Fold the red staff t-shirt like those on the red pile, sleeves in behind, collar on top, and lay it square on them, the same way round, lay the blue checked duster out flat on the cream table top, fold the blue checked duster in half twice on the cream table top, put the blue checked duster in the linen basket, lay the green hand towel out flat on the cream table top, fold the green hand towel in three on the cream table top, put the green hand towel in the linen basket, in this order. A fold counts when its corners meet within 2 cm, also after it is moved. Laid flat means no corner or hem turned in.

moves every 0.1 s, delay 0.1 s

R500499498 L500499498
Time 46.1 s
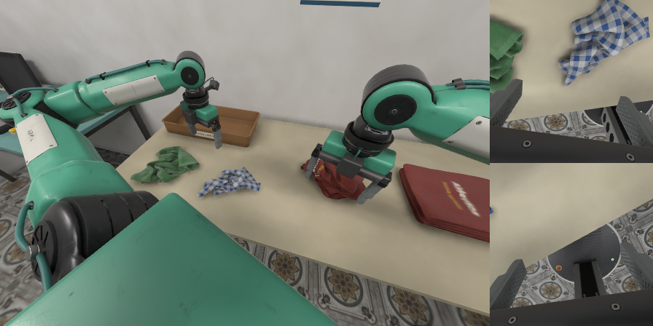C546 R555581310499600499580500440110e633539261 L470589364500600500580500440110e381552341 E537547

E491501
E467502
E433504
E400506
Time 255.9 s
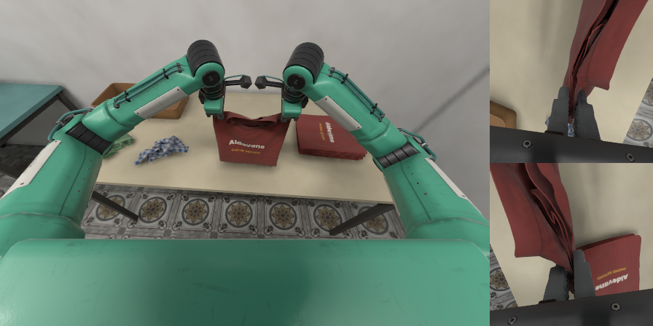C555 R536594368503594533506467594007e611590322 L483594372502595532494533406007e399578327 E500555

R501470512487500501500e498457514 L501470512487500501500e509454510
R501469510487500501500e497456512 L501469511487500500500e510454509
R501470509487500501500e496458510 L500470509487500500500e511456506
R501473508488500501500e495462508 L501473508488500501500e514460505
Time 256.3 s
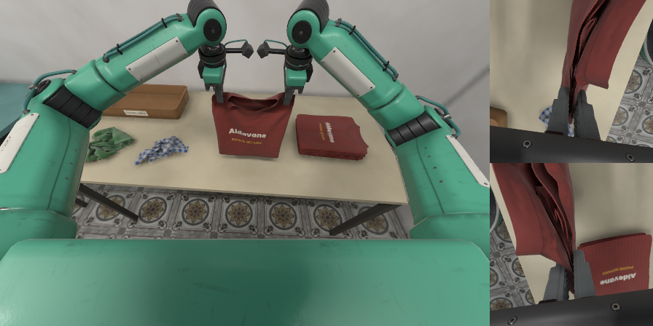C555 R536582374501599514507486599007e610572328 L483582378501599513494513401007e402558331 E500555

R501478506491500501500e495469505 L501478506491500501500e512467502
R501483504494500501500e495477504 L500483504494500500500e509476501
R500491501496500500500e496489502 L500490501497500500500e507486501
hold
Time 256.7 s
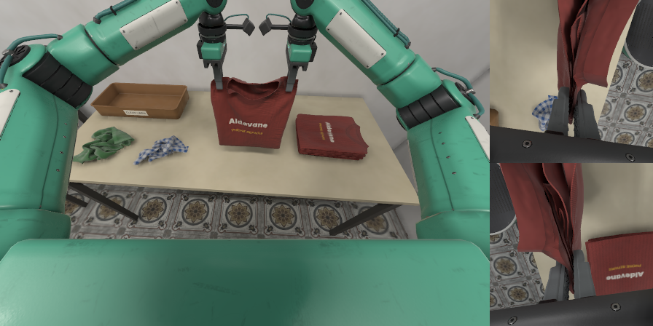C555 R537573377500600501507499600007e608558330 L483573380500600501494501400007e406543332 E500555

R499499499500500500500
R500499499 L499500499
L499500499499500500500
hold
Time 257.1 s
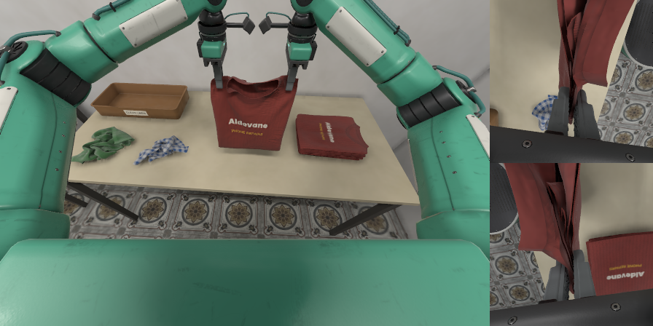C555 R537573377500600501507499600007e608557330 L483573381500600501493501400007e407541332 E500555

L500499498
hold
hold
hold
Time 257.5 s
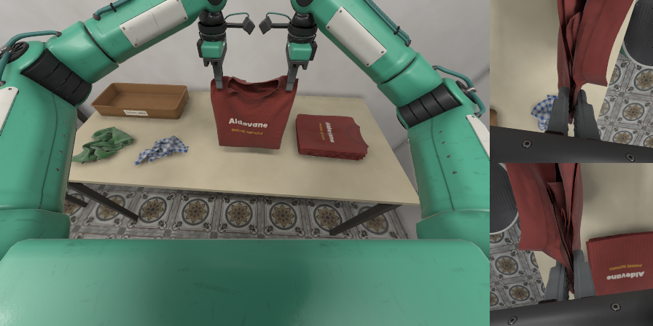C555 R537573377500600501507499600007e608557330 L483573380500600500493500400007e407541332 E500555

R499499498
hold
hold
R500498498
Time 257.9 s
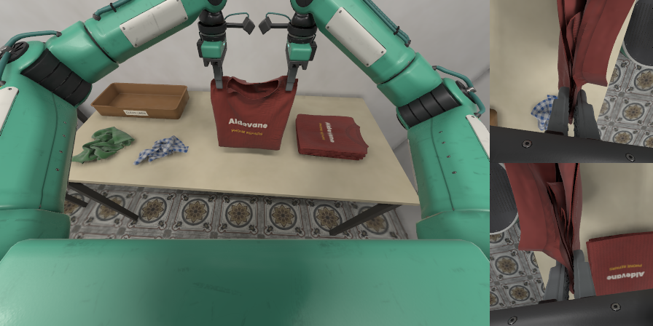C555 R537573377500600501507499600007e608557330 L483573380500600500493500400007e407541332 E500555

hold
hold
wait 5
R492499493499502500500e498494501 L493499498500502500500e495494497
R484500487499505500500e497487502 L485499497500505500500e487489493
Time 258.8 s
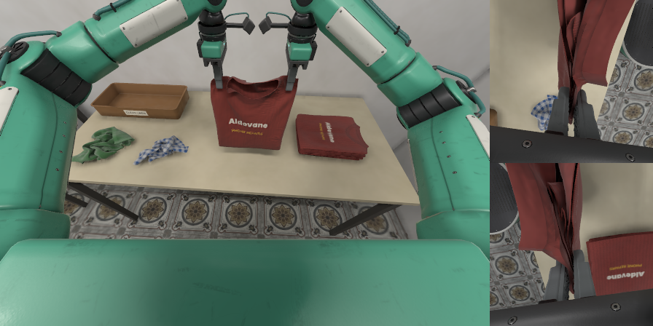C555 R536573376500600501507499600007e608557330 L483573380500600500493500400007e407541332 E500555

R475499481499508500500e494481502 L477498495499508500500e483494492
R468499477499510501500e491477503 L472499494499510500500e481501492
R466499476499510501500e489474503 L470500494498510500500
R466500476499510501500e487474503 L470500495498510501500
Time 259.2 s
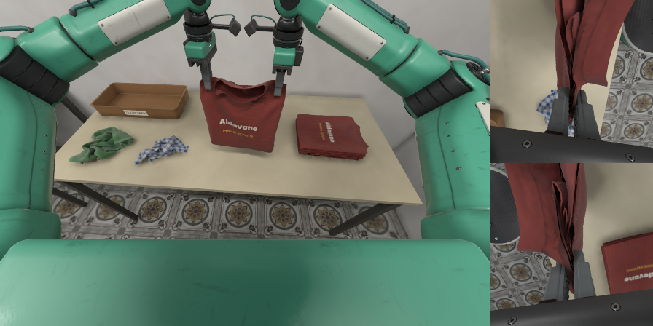C555 R525573368500600499519501598007e606549331 L473573379500600499481499402007e399539329 E500555

R467500476498510501500e485472502 L470500495499511501500e480497489
R468500476498511501500e482478504 L471500494499511501500e480493487
R467499477499511501500e479489506 L473499494499510500500e482495488
R466500477499510501500e477496507 L475499494499510500500
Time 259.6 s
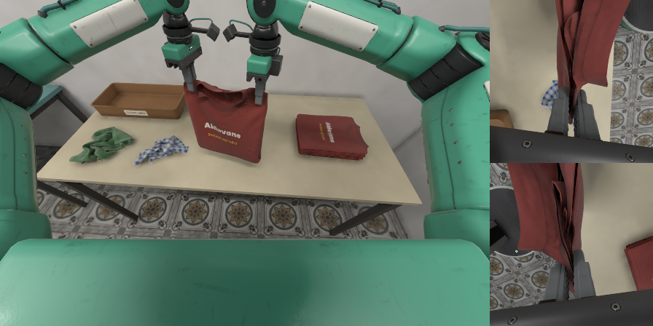C555 R511574358499600498534502594007e600537332 L461574377499600497466497406007e390538323 E500555

R467501478499510501500 L475500494499510501500
R467500478499510501500 L475499495499510501500
R467499478499510501500 L475499494499510501500
R467499477499510501500 L475500493499510501500
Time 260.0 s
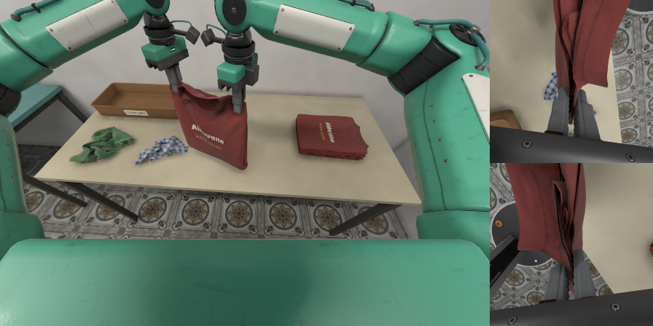C555 R496574349498600497548504588007e590535334 L450574375498600496452496412007e382538318 E500555

R466500478499510501500 L476500493499510501500
R466500479499510501500 L477500493499510501500e487500489
R466500479499510501500 L478500493499510501500e488494488
R467500479499510501500 L478499493499510501500e488492487
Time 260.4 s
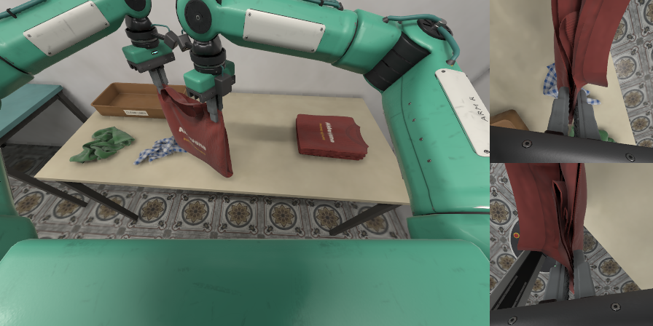C555 R482575340497600496560506580007e577534337 L439575373496600496440494420007e376539313 E500555

R467500480499510501500 L478498493499510501500e488495487
R466499480499509501500e469494499 L479499493499510501500
R466500480500509502500 L479499493499510501500
R466500480500510502500 L479500493499510501500
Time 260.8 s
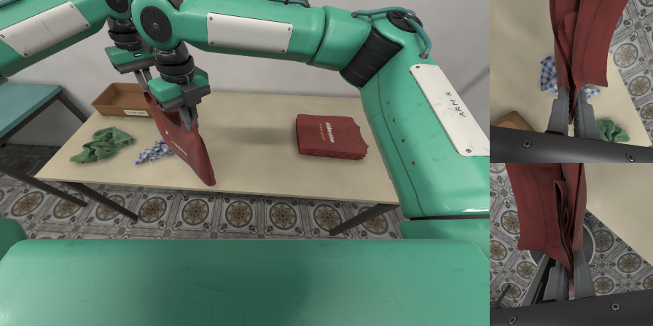C555 R466575332495600495571507570007e564532337 L429575371494600495429492430007e370537307 E500555

R466500481499510501500 L480500492500510501500
R466499481499510501500 L480499491500510501500
R465499481500510502500 L480499491499510501500
R465499481500510502500 L480499491499509501500
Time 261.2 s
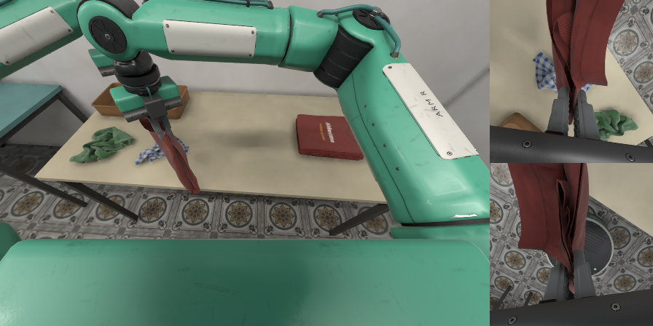C555 R451576324493600495580508559007e550530335 L420576368493600495419491441007e365539301 E500555

R468500483500509501500e468495490 L481499492500509501500
R471500485500508501500 L483499493500509501500
R477499487500506501500 L488499493499507501500
R484499490500505501500 L492499495499505501500
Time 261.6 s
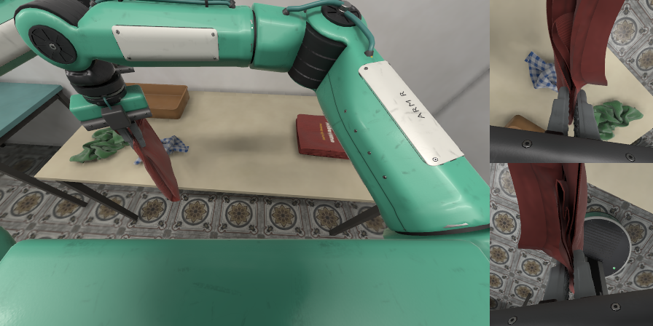C555 R437576317492600495587509548007e536528331 L412576365491600496413490452007e361540296 E500555

R493499495 L497499497
R499499498
L501498499
hold
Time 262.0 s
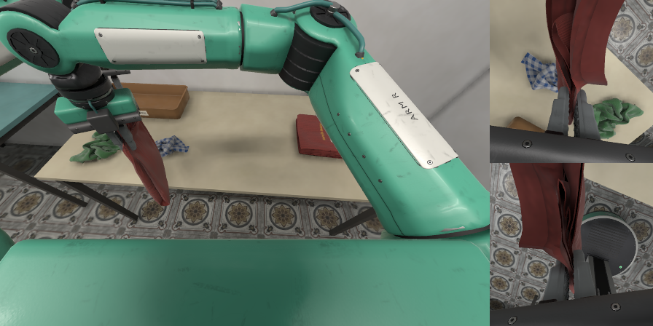C555 R434576316491600496589510545007e532528329 L410576364490599495411489455007e360541295 E500555

hold
hold
L502498498
R503499499500501501500
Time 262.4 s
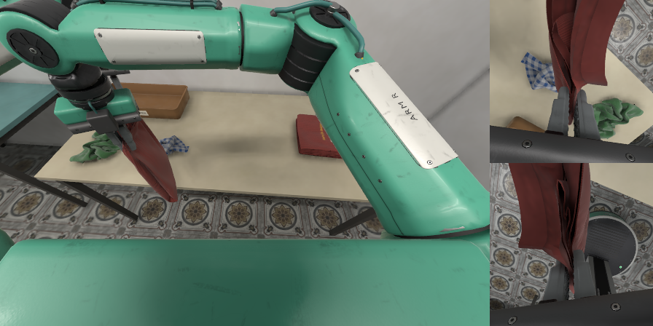C555 R434576316491600496588510546007e532528329 L409576364490599495411489455007e360541295 E500555

hold
hold
hold
hold
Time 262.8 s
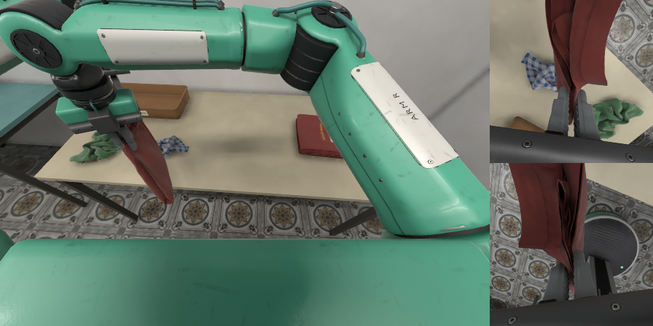C555 R434576316490599496589511545007e532528330 L410576364490599495411489455007e359541295 E500555

B502499498
B508494492
B516488484
B524482475
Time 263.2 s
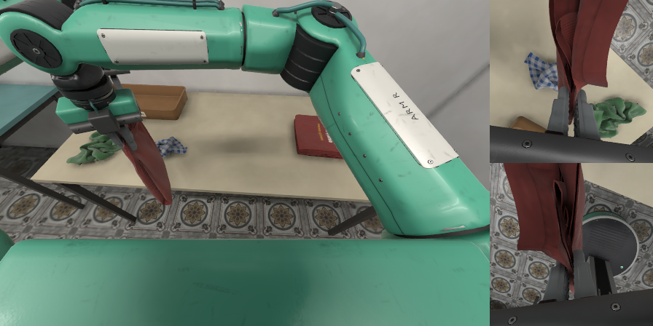C554 R435576316491600496589510545007e533528330 L410575364491599496411490455007e360541294 E500555

R505499503 B531476467
L504499501 B537470460
B542465455
B547462449
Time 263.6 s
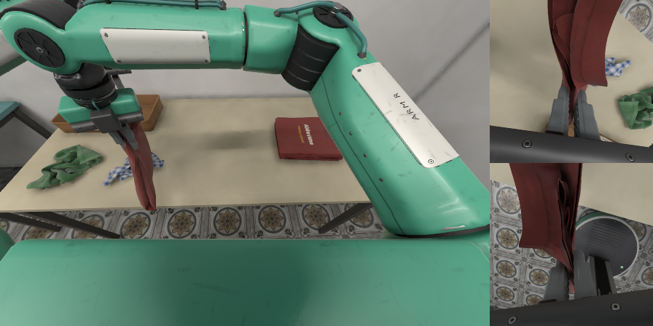C555 R435576316490599496589511545007e530528328 L410576364490599495411489455007e358541290 E500555

R502498498500500500500 B550459446
B552457443
R502499499 B552456443
B552457443
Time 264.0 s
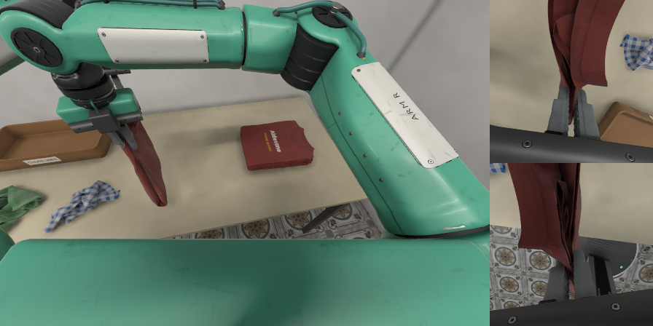C555 R435576316491599495589510545007e528528327 L410576364490599495411489455007e356541288 E500555

B550459445
B548461448
B543465453
B538469459
